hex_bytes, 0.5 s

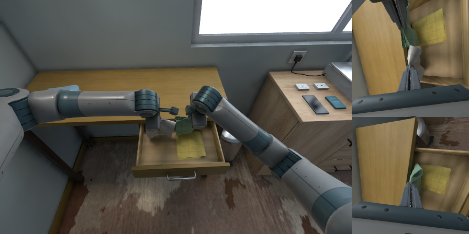R 68 592 507, -11 88 47, 4 47 -88, 3. L -77 593 496, 6 88 47, 4 47 -88, 3. Base. Head -3 49. Camera 1489, 0 75 66, 100 0 0

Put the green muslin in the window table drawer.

80780C837800800800FFC7FB80E82B800800800F46800800800800800
